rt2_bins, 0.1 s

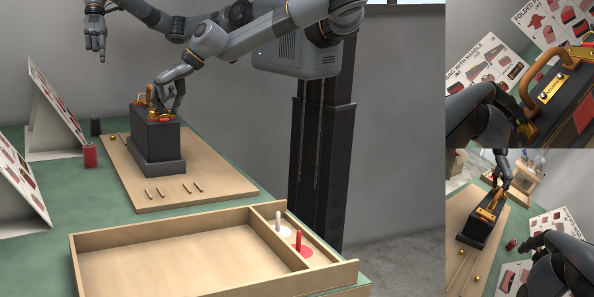R 560 -382 285, 0 0 -100, 50 87 0, 64, tips 17 -7 123, 29 103 124, 6 44 75, -13 40 67. L 553 43 193, 1 0 -100, -87 50 -1, 8, tips 12 -35 123, 25 -62 125, 6 -58 123, -14 -43 56. Base. Camera 1216 1164 519, -57 -76 -32, -80 60 1

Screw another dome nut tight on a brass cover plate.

0 128 128 128 128 128 128 73 128 128 128 128 128 128 128 128 128 128 128 128 128 128 128 128 128 128 255 128 128 128 128 128 128 128 128 128 128 128 128 128 128 128
